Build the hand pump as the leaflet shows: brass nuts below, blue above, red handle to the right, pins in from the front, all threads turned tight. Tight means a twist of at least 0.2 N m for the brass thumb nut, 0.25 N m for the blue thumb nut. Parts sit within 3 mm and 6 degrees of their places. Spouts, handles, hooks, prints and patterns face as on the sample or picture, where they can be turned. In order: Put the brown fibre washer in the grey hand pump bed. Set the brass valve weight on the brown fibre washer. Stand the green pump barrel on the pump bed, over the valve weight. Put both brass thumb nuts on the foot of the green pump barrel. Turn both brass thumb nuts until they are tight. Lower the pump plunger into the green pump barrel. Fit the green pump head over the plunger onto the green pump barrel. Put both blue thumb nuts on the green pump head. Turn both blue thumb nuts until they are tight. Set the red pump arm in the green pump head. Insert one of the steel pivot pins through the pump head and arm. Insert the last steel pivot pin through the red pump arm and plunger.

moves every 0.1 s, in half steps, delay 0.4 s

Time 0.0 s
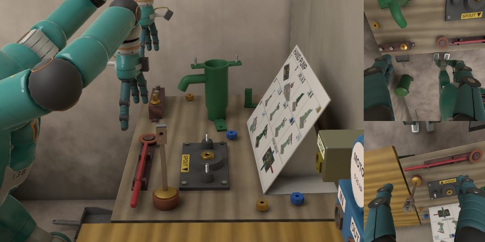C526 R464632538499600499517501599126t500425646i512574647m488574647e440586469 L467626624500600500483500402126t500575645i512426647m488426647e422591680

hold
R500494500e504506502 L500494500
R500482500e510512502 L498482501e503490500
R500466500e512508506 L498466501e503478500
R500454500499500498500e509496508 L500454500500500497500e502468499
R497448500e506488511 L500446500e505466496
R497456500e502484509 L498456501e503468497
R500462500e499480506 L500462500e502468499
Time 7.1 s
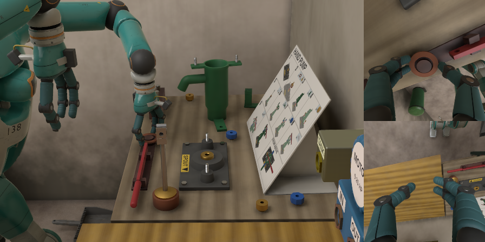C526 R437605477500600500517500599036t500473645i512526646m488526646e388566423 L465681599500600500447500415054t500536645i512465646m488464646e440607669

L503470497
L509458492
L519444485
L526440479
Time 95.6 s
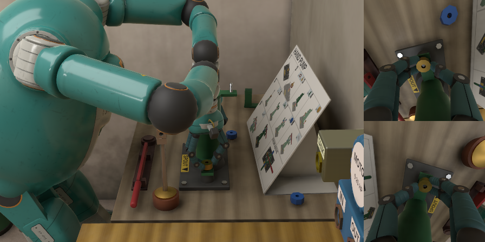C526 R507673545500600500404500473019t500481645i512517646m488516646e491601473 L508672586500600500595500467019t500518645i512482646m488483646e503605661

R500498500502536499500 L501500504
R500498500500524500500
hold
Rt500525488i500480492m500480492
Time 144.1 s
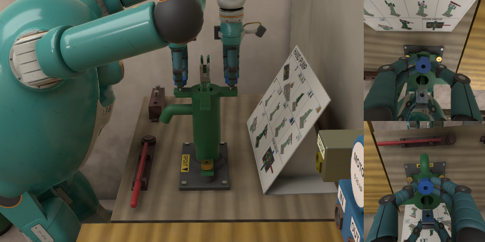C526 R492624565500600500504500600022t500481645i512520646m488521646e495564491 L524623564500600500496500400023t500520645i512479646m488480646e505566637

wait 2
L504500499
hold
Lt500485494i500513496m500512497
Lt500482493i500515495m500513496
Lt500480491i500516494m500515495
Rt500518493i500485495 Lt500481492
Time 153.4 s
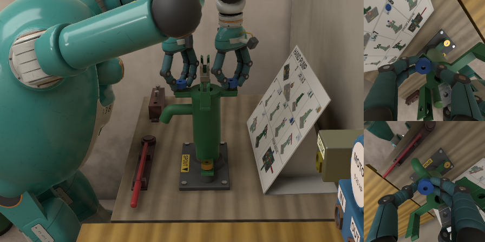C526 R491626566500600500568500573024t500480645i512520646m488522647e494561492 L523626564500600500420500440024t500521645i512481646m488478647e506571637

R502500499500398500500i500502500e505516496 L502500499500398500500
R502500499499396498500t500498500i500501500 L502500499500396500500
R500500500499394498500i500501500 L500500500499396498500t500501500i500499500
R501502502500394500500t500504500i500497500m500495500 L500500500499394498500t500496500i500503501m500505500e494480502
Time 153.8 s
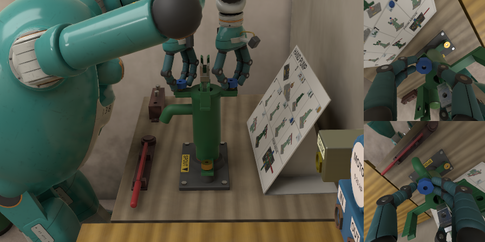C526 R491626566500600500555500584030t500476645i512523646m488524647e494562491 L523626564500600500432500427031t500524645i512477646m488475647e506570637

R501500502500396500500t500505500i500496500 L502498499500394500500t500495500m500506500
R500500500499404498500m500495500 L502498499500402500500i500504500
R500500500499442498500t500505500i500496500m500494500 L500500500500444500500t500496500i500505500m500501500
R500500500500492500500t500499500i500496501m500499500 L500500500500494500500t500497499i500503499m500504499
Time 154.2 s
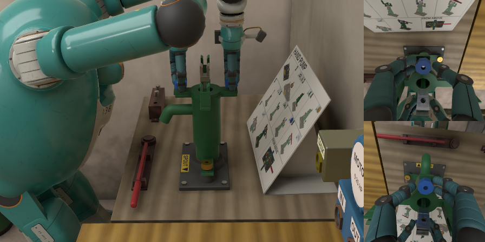C526 R492626566500600500480500598034t500474645i512525646m488526647e496566491 L524626564500600500502500400033t500525645i512476646m488474647e506568637

R499500498500546500500t500501499i500501500m500498499e496484501 L499500498500546500500t500492497i500506498m500508497
R499500498500586500500t500506498i500498499m500495498 L499502498500586500500t500489496i500508497m500511497
R500500500501604502500t500512496i500494497m500490497 L499500498500604500500t500491497i500507498m500508498
R500500500501606502500t500514495i500491497m500488496e493478498 L497500500501606502500t500491497i500508498m500508498
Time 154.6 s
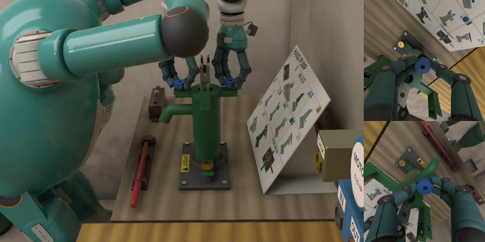C526 R492626566500600500425500566026t500478646i512521646m488522647e497571491 L524626564500600500562500421027t500521646i512478647m488477647e505565637

R500500500500606500500t500512496 L498500501501606502500
R500500500500608500500t500512496 L498500501500606500500t500490497m500509498e503510500
R500500500501608502500 L501500502500606500500
R500500500501598502500t500509497i500494498m500491497 L501500502500600500500t500492497i500506498m500506498
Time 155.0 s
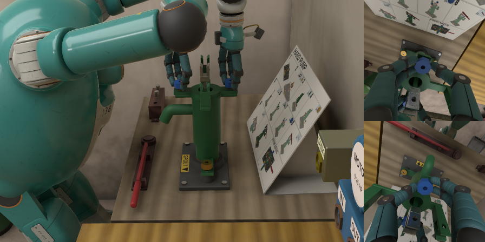C526 R492626566500600500469500595024t500479645i512520646m488522647e496568491 L524626564500600500513500401025t500521645i512479646m488479647e506567637

R500498500500560500500t500503499i500498499m500497499 L501500502500560500500t500497499i500502499m500502499
Rt500499500i500501500m500501500 Lt500501500i500499500m500499500
R502500499500498500500t500498500i500502500m500502500 L501500502500498500500t500502500i500497500m500497500
R502500499500484500500t500497500i500503500m500503500e499498498 L501500502500484500500t500502500i500496500m500496500
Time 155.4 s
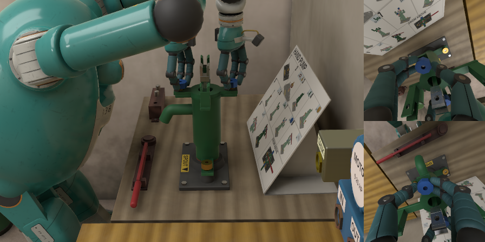C526 R491626566500600500547500588023t500480645i512519646m488521647e495563491 L523626564500600500438500421025t500521646i512480647m488479647e506570637

R502500499500450500500t500496500i500503500m500503500 L502500499500450500500t500503500i500495500m500495500
R502500499500414500500t500497500i500503500 L502500499500414500500m500497500
R502502499500398500500t500498500 L502502499500398500500i500498500
R500500500499396498500t500498500i500502500e504516499 L502500499500396500500e496480498
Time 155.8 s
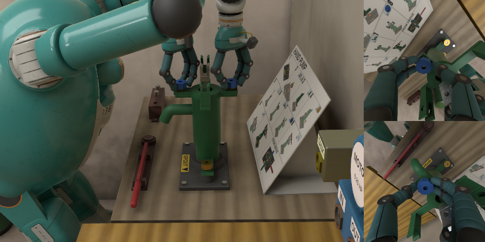C526 R491626566500600500568500573026t500478645i512521646m488523647e494561492 L523626564500600500420500440028t500523646i512479646m488478647e507571637

R500500500499394498500 L500500500499396498500
R501498502500394500500t500504501i500497501m500495500 L500498500499394498500t500495500i500504500m500505500
R501500502500396500500 L502500499500394500500t500494500i500505500m500506500
R501500502499404498500t500505500i500496500m500494500e505514503 L503500500500402500500t500494500
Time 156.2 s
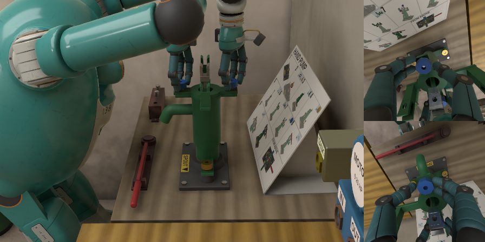C526 R492626566500600500520500598033t500475645i512524646m488526647e495565491 L524626564500600500464500407035t500526646i512474647m488474647e506569637

R500500500499442498500t500505500i500495500m500494500 L500500500500442500500t500495500i500505500m500501500
R500500500500492500500t500503499i500498499m500498499 L499500498500494500500t500496498i500502499m500504498
R499500498500546500500t500507497i500495498m500496498 L499500498500548500500t500492496i500505498m500508497
R499500498500586500500t500510496i500494498m500494497 L499500498500586500500t500487495i500509497m500512497
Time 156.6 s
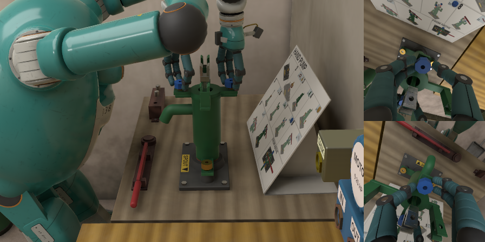C526 R492626566500600500444500583029t500477646i512523647m488523647e497569491 L524626564500600500541500409030t500523646i512477647m488476647e505566637

R499500498501602502500m500493498e492474499 L497498500500602500500i500510497m500511497
R499498498501606502500i500493498m500493498 L497498500500606500500t500492497i500506498m500508498e503508500
R497498500500608500500 L497500500501606502500m500507498
R498498501500608500500 L498498501501606502500
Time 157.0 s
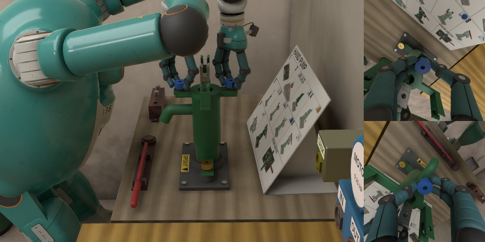C526 R492626566500600500436500577025t500479646i512521647m488521647e497570491 L524626564500600500550500413026t500520645i512478646m488477647e505566637

R498498501501606502500 L498498501500608500500
R498498501503598500500 L500500503500600500500
R500498500502562499500 L501498502500562500500
R500498500500522500500 L501498502t500490497i500505499
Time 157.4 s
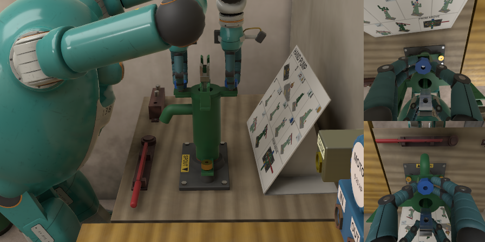C526 R492626566500600500509500600024t500480645i512521646m488521646e495564491 L524626564500600500474500403024t500520645i512479646m488478647e506568637

Lt500489497i500506499m500507498
Rm500492498 L501498502500500500500t500487495i500507498m500508497
R500498500500500500500 Lm500509497
hold
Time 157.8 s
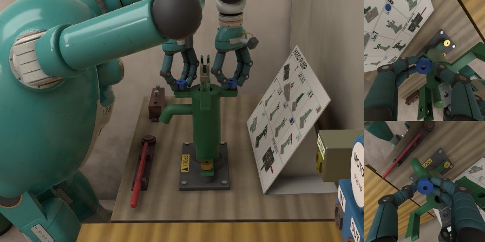C526 R491626566500600500568500573024t500480645i512521646m488521646e494562491 L523626564500600500420500440025t500521645i512480646m488479647e507571637

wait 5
R500496500500498500500t500504499i500497499m500496499 L501498502500496500500t500493498i500504499m500504499
R500496500500496500500t500499500i500499500m500499500 L503498500500494500500t500501500i500501500m500501500
R500498500500494500500t500498500i500502500m500501500 L503498500500492500500t500502500i500498500m500498500
R500498500500486500500t500497500i500503500m500503500e498496501 L501500502500484500500t500502500i500497500m500497500
R500498500500452500500t500497500i500504500m500504500 L502500499500450500500t500503500i500495500m500496500
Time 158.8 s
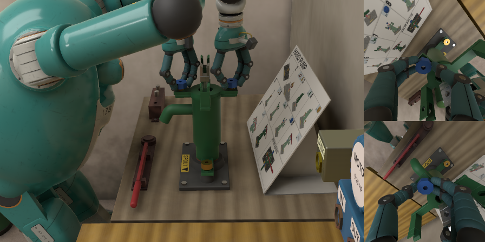C526 R491626566500600500569500572024t500480645i512521646m488521647e494562491 L523626564500600500419500442024t500520645i512480646m488479646e507571637

R500498500499414498500t500497500m500504500 L502500499500414497500e496484498
R502502499499398498500 L502500499502398499500i500498500
R502502499500396500500t500498500 L500498500500396500500t500501500i500499500
R502502499500396500500e506520501 L500502500499396498500t500501500i500499500
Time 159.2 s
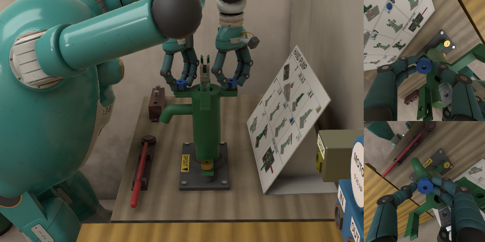C526 R491626566500600500561500579029t500477645i512523647m488523647e494561491 L524626564500600500426500433029t500524646i512478646m488477647e507571637

R501500502499394498500t500504500i500496500m500495500 L502500499499394498500t500495500i500503501m500505500
R501498502499394498500t500505500i500495500m500494500 L501498502500394500500i500504500e494482499
R501498502499402498500t500505500i500495500 L501498502500404500500t500494500m500505500
R500500500500444500500t500500499i500495500m500494500 L500500497499444498500t500495500i500505500m500500499
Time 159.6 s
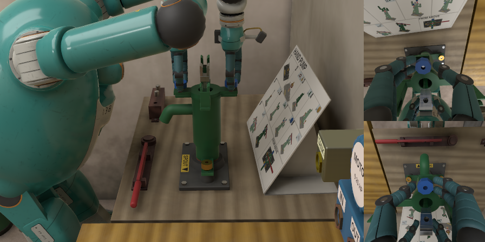C526 R492626566500600500490499600034t500474646i512525647m488526647e496566491 L524626564500600500493500400034t500526646i512475646m488475647e506568637

R500502500500492500500t500503499i500497499m500498499 L500502497500492500500t500498499i500502500m500504499
R499502498500546500500t500508497i500495498m500495498 L499500498500546500500t500494498i500505499m500508498
R499500498500586500500t500514496i500492497m500492497e495480497 L497500497500586500500t500490496i500509497m500513497
R499500498501604502500i500491497m500491497 L499500498501604502500
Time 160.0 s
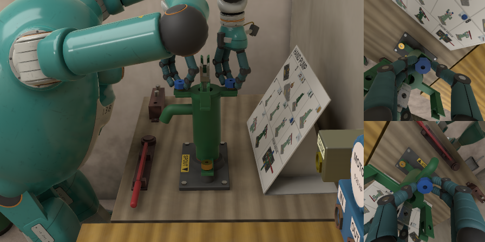C526 R492626566500600500426500568026t500478646i512522647m488521647e497570491 L524626564500600500560500420027t500521646i512478646m488476647e505565637

R499500498501606502500t500513496 L499500498501606502500t500493497i500506498m500509498
R497498500501606502500m500491497e493474501 L499500498500606500500i500505498e501508502
R497500500500606500500i500490497 L498500501500606500500
R498500501500606500500 L498500501500606500500
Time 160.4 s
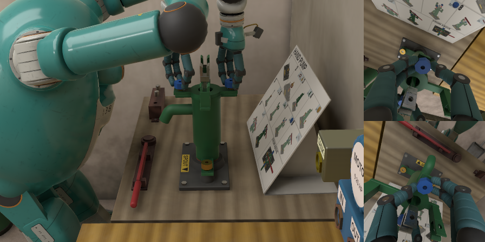C526 R492626566500600500460500592024t500479645i512521646m488519646e496568491 L524626564500600500524500403024t500519645i512480646m488477647e505566637

R498498501501600502500t500509497i500493498m500493498 L498500501501600502500t500494498i500503499m500506498
R498498501501562502500t500503499i500497499m500498499 L501498502501562502500t500498500i500501500m500501500
R500500500500518500500t500499500i500501500m500501500 L501500502500518500500t500501500i500499500m500499500
R500500500500496500500t500498500i500502500m500502500 L501500502500496500500t500501500i500497500m500497500
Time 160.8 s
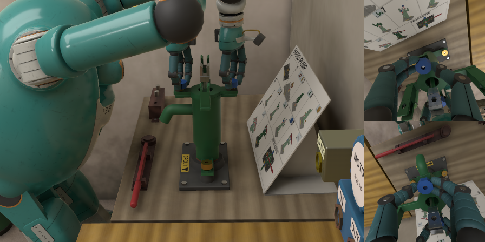C526 R491626566501600500538500593023t500480645i512521646m488520646e495563491 L524626564500600500447500415024t500520645i512481646m488478647e506569637

R500500500500484500500t500497500i500503500m500503500e497494497 L501500502500484500500t500502499i500496500m500496500
R500500500500450500500t500496500i500503500m500504500 L500500500500450500500t500503499i500495500m500496500
R500500500500416500500t500497500 L500500500499414498500
R502500499499398498500 L502500499499398498500t500502500m500499500
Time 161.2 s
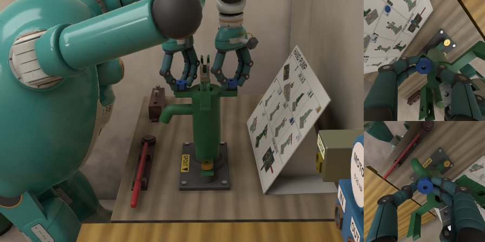C526 R491626566500600500568500573026t500478645i512522647m488521647e494561491 L523626564500600500420500440026t500522646i512480646m488477647e507571637

R502500499499394498500t500499500 L502498499500396500500t500502501e495478497
R500500500499396498500t500499500m500501500 L502500499500396500500
R501500502500396500500t500504500i500496500m500496500e504514499 L500500500499394498500t500497501i500503501m500505500
R503500500500394500500i500495500m500495500 L501500502499394498500t500495500m500506499
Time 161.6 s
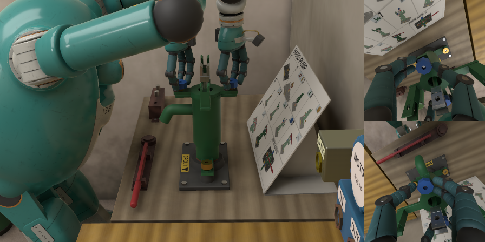C526 R491626566500600500529500596033t500475645i512525647m488525647e495563491 L524626564500600500455500411033t500525645i512476646m488473647e506570637

R501500502499402498500i500495500m500495500 L501498502500404500500t500495500i500504501m500506500
R500500500499444498500t500499500i500495500m500495500 L502500499500444500500t500494500i500505500m500506500
R500500500500492500500t500502499i500498499m500499499 L500500497500492500500t500499499i500502499m500502499
R500500500500546500500t500507498i500495498m500497499 L497500497500546500500t500495498i500504498m500506498
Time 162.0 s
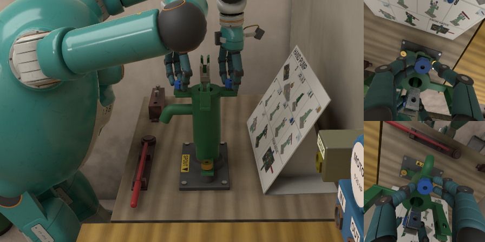C526 R492626566500600500452500588031t500476645i512524647m488524647e496568491 L524626564500600500532500405032t500525646i512476646m488475647e505566637

R500500497500586500500t500512496i500493497m500493497 L497502497500588500500t500491496i500507497m500509496
R499500498501604502500i500492498m500492498e493478498 L499500498500604500500t500488496i500510497m500511497
R497500500501606502500i500491497m500491497 L499500498501606502500
R497498500501606502500t500510497 L499498498501606502500t500493498i500506499m500507498
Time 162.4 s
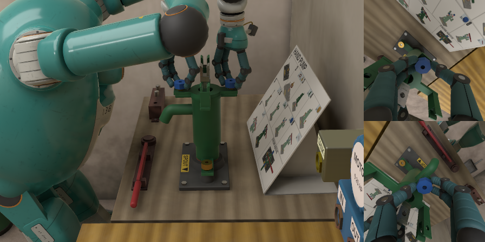C526 R492626566500600500430500571027t500477645i512521647m488520646e497570491 L524626564500600500557500418026t500521645i512479647m488477647e505565637

R497498500500606500500i500491497e493474501 L498498501500606500500e501508502
R498498501500606500500t500511496i500490497m500491497 L498500501500606500500
R498498501501600502500t500509497i500493498m500493498 L500500503500600500500t500494498i500504499m500506499
R500498500501562502500t500503499i500498499m500498499 L501500502501560502500t500498499i500501499m500502499
